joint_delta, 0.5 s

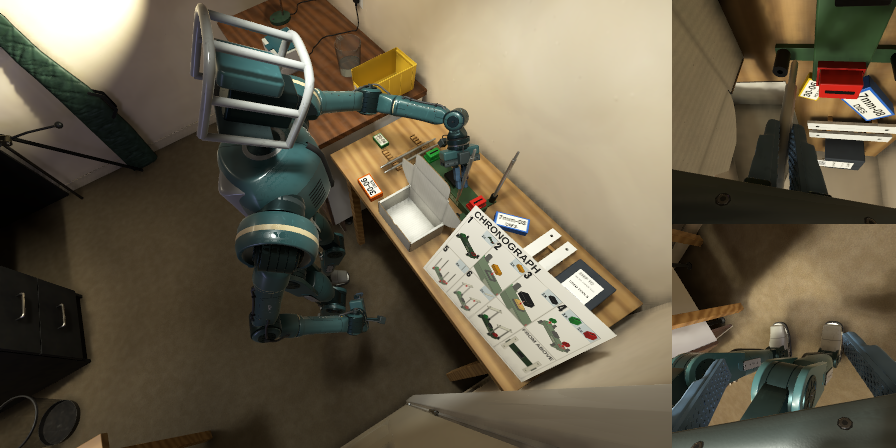R joints -26 19 -9 84 -132 50 -17, 203 -210 625, 12 43 -90, 12 -90 -41, 104. L joints 54 32 -54 76 87 -69 -51, 562 100 979, 12 -63 -77, 98 17 0, 10. Torso joints 493. Base. Camera 260 -511 1896, -11 47 -87, 99 -1 -13

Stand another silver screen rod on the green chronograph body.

L498447476498452527552490 B500500500
